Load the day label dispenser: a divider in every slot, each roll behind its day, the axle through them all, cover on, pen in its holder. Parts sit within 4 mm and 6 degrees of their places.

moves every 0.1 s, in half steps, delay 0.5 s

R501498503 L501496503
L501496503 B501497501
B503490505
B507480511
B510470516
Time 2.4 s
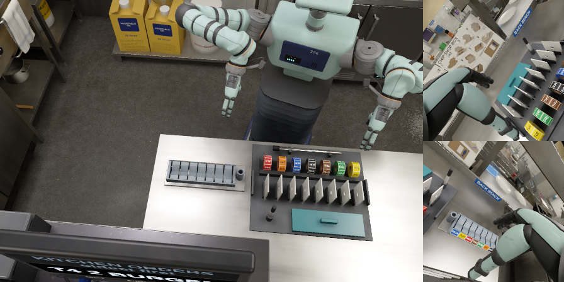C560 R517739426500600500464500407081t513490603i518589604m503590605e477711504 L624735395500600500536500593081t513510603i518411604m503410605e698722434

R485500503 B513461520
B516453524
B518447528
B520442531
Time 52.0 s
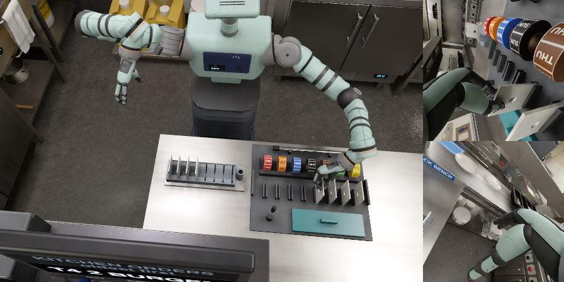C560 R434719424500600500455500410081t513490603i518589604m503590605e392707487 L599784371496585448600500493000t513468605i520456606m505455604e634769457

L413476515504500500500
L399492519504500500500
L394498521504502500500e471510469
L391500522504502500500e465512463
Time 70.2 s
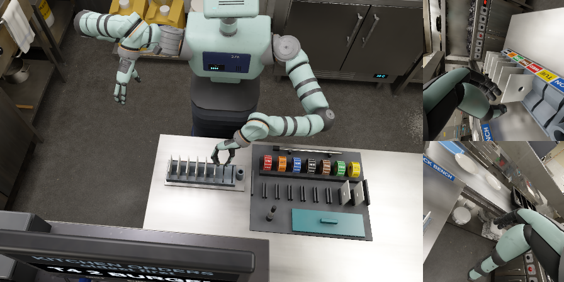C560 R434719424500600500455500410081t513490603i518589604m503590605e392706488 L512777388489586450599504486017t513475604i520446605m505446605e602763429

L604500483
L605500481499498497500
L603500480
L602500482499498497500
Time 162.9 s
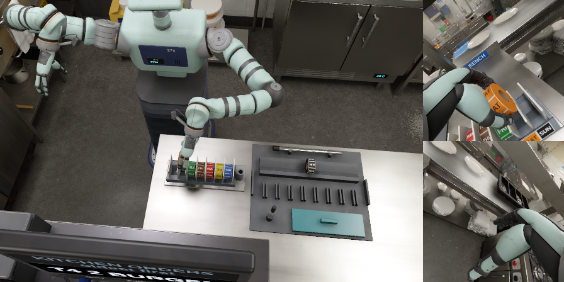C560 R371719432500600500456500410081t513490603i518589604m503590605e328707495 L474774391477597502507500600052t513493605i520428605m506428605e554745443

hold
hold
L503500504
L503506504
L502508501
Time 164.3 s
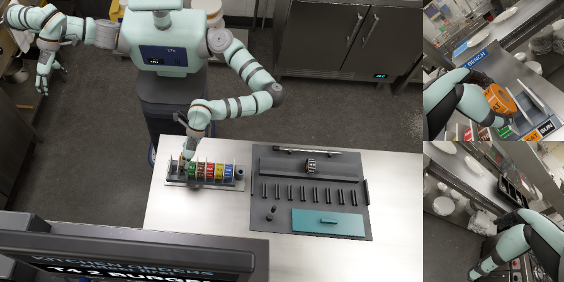C560 R371719432500600500456500410081t513490603i518589604m503590605e328707495 L475777391477597502507500600052t513493605i520428605m506428605e555747444

L489518503498500478500
L496526503
L501538503
L503546504500500500500
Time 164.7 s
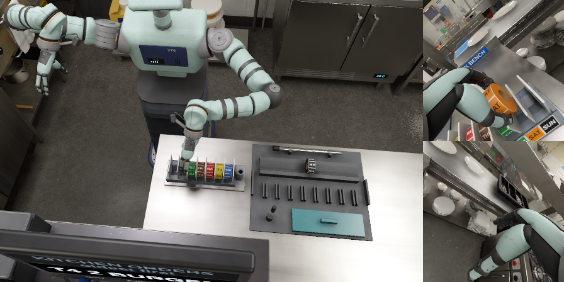C560 R371719432500600500456500410081t513490603i518589604m503590605e328707495 L475779391484599501507500600052t513493605i520428605m506428605e553746442

L501542503
L499532502
L501516503
hold
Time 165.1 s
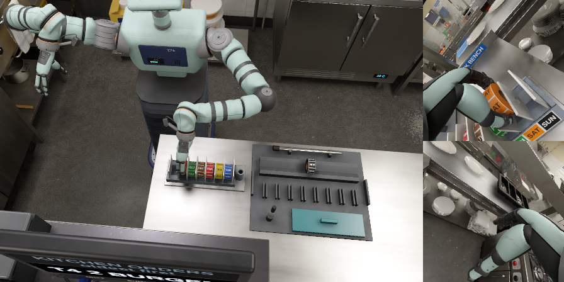C560 R371719432500600500456500410081t513490603i518589604m503590605e328707495 L473785391500600500507500600052t513493605i520428605m506428605e547746438

Lt500479497i500509500m499511498
hold
Lt500484499i500507500m499508499
Lt500495500i500503500m500503500
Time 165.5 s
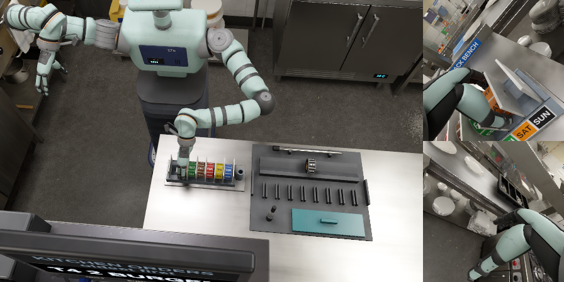C560 R371719432500600500456500410081t513490603i518589604m503590605e328707495 L473793391500600500507500600052t513493605i520428605m506428605e546752438

Lt500501500i499500500m501500500
Lt500501500i500499500m501499500
Lt500501500i500498500m500498500
Lt500502500i500497500m500498500
Lt500505500i500494500m500494500
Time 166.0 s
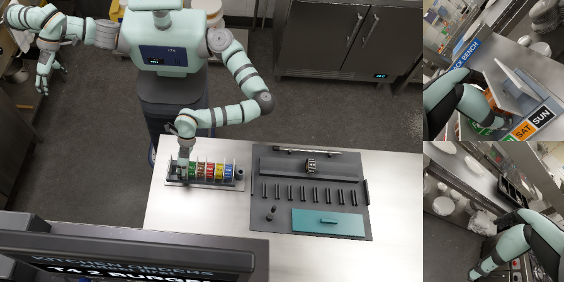C560 R371719432500600500456500410081t513490603i518589604m503590605e328707495 L473794391500600500507500600053t513494605i520428605m505428605e547752439

Lt500506500
Lt500504500
hold
L499492502
L501466503
L504438502
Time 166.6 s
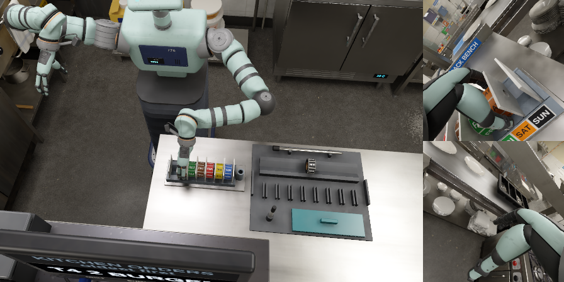C560 R371719432500600500456500410081t513490603i518589604m503590605e328707495 L473794391500600500507500600060t513497605i520424605m506424605e547752439

L508428502
L519432503
L547456505
L578482503
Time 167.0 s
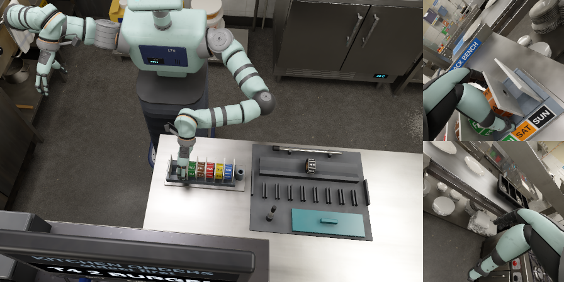C560 R371719432500600500456500410081t513490603i518589604m503590605e328707495 L473793391500600500507500600068t513501605i520421605m506421605e546752438

L596494503
L605498503
L606500504
L604498505
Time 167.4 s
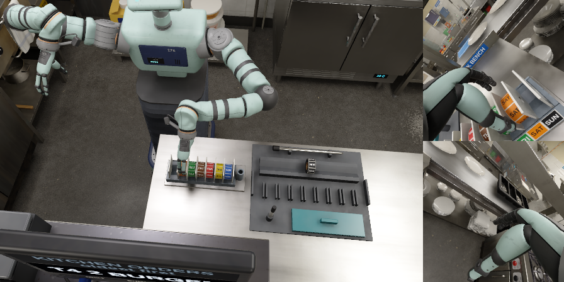C560 R371719432500600500456500410081t513490603i518589604m503590605e328707495 L475780391500600500507500600068t513501605i520421605m506421605e548743439

L604498505
L604498505
L604498505
L604498505
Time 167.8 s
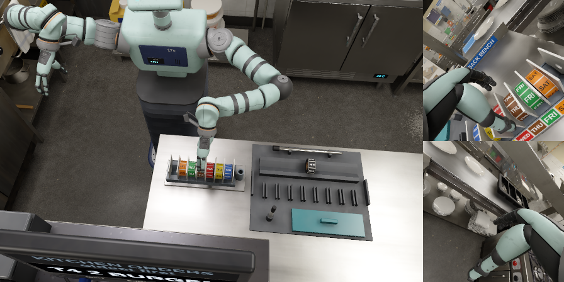C560 R371719432500600500456500410081t513490603i518589604m503590605e328707495 L494778392499600500507501600068t513501605i520421605m506421605e563742450

L605498503
L602498504
L602498504
L602498504
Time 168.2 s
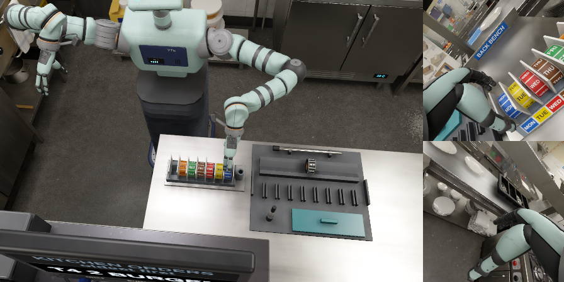C560 R371719432500600500456500410081t513490603i518589604m503590605e328707495 L515778393499600500507500600068t513501605i520421605m506421605e575738467

L604498505
L604498505
L604498505
L602498504
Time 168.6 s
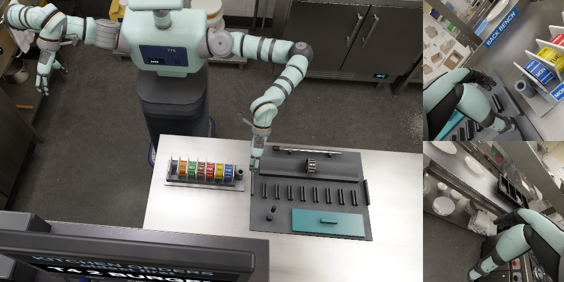C560 R371719432500600500456500410081t513490603i518589604m503590605e328707495 L541778394499600500507500600068t513501605i520421605m506421605e581732481

L602504504
L597510504
L581520505
L559526504
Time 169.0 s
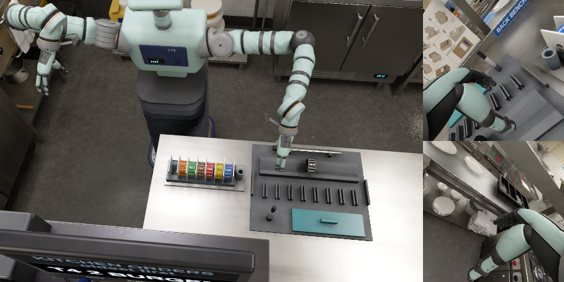C560 R371719432500600500456500410081t513490603i518589604m503590605e328707495 L561778394499600500507500600068t513501605i520421605m506421605e582727490

L529516504
L507502504
hold
hold
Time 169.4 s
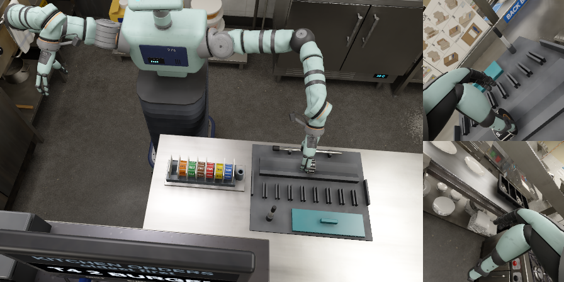C560 R371719432500600500456500410081t513490603i518589604m503590605e328707495 L586780395499600500507500600068t513501605i520421605m506421605e582727491

hold
hold
L496496503
hold
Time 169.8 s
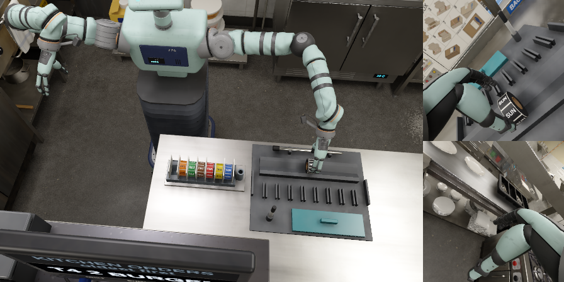C560 R372719432500600500456500410081t513490603i518589604m503590605e328707495 L595784396499600500507500600068t513501605i520421605m506421605e582730489

hold
hold
L499518502
L499540502t500497500i500502500m500503500
L499548502i500501500m500502500
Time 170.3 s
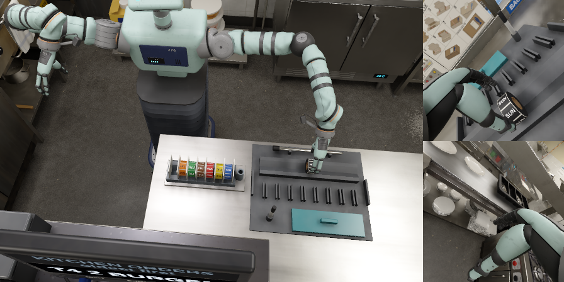C560 R372719432500600500456500410081t513490603i518589604m503590605e328707495 L594784396500600500507500600068t513501605i520421605m506421605e582730490

L499544502t500490501i500505501m500505500
L498526504t500498500i500501500m500501500
Lt500492500i500504500m500504500
Lt500503499i500499499m500499500
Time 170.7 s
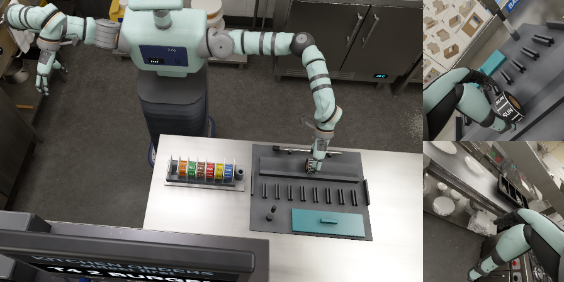C560 R371719432500600500456500410081t513490603i518589604m503590605e328707495 L594786396500600500507500600068t513501605i520421605m506421605e582730489

Lt500502500i500500499m500503500
Li500504500m500501500
Lt500501500i500506500m499500500
Lt500501500i500506500m500499500
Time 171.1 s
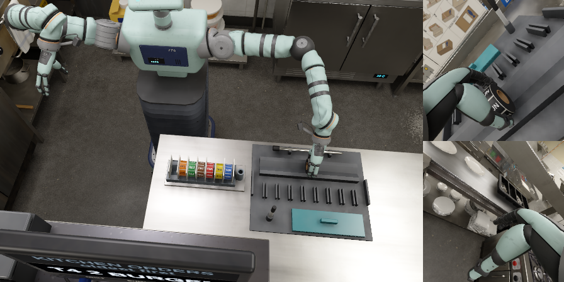C560 R372719432500600500456500410081t513490603i518589604m503590605e328707495 L594795396500600500507500600059t513496605i520424606m506424605e583734488

Lt500500499i500501500m500501500
Lt500492500i500503500m500505499
Lt501483500i499507500m500509499
Lt501479499i499510500m500510499
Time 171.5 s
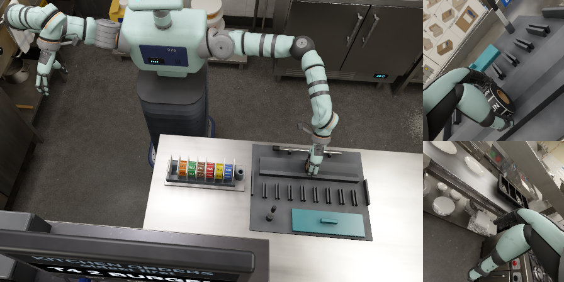C560 R371719432500600500456500410081t513490603i518589604m503590605e328707495 L594795396500600500507500600058t513497605i520427605m506426605e583734488

L499496502
Lt501480498i499513499m500511499
Lm500511498
hold
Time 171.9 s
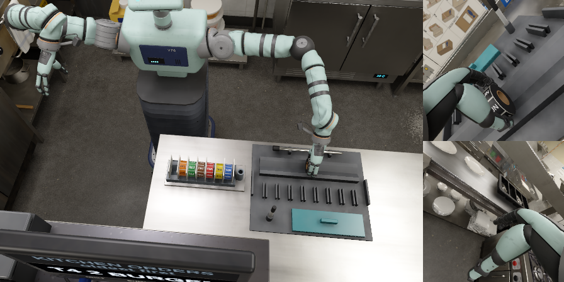C560 R371719432500600500456500410081t513490603i518589604m503590605e328707495 L594795396500600500507500600054t513495604i520429605m505428605e583734488

Lt501479498i500511499
L499490502
L499464502
L498434504
